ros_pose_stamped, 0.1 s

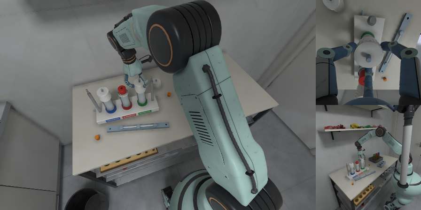R 555 109 214, -1 -17 -99, -88 47 -7, 55, tips 0 -35 146, 32 18 146, -31 18 146. Base. Head -19 55. Camera 38 186 747, 54 -19 -82, -33 -95 0
pose: {position: {x: 0.5553, y: 0.1092, z: 0.2137}, orientation: {x: 0.512, y: -0.855, z: 0.072, w: 0.048}}
gripper: {position: 0.0552}
thumb: {thumb_x: 0.0000, thumb_y: -0.0352, thumb_z: 0.1463}
index: {index_x: 0.0316, index_y: 0.0178, index_z: 0.1463}
middle: {middle_x: -0.0305, middle_y: 0.0176, middle_z: 0.1460}
base: {forward: 0.0000, left: 0.0000, turn_left: 0.000}
head: {pan: -0.333, tilt: 0.961}

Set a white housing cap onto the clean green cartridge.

pose: {position: {x: 0.5553, y: 0.1092, z: 0.2047}, orientation: {x: 0.512, y: -0.855, z: 0.072, w: 0.048}}
gripper: {position: 0.0403}
thumb: {thumb_x: 0.0000, thumb_y: -0.0219, thumb_z: 0.1425}
index: {index_x: 0.0153, index_y: 0.0074, index_z: 0.1403}
middle: {middle_x: -0.0145, middle_y: 0.0081, middle_z: 0.1407}
base: {forward: 0.0000, left: -0.0001, turn_left: 0.000}
